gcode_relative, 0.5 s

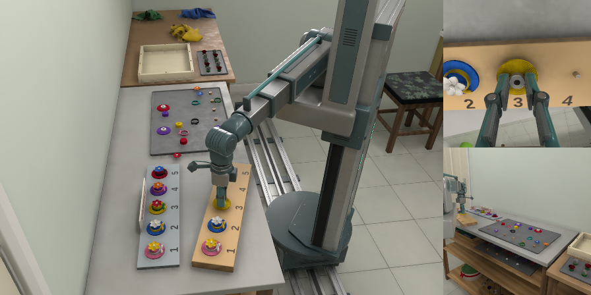R 169 614 57, 0 0 -100, 30 -95 0, 22. Base. Camera -261 1426 944, 38 -71 -59, -89 -46 0

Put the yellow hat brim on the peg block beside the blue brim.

G91 G1 X-0.2 Y0.3 Z-5.5 A0.0 B0.0 C0.0 S0.0
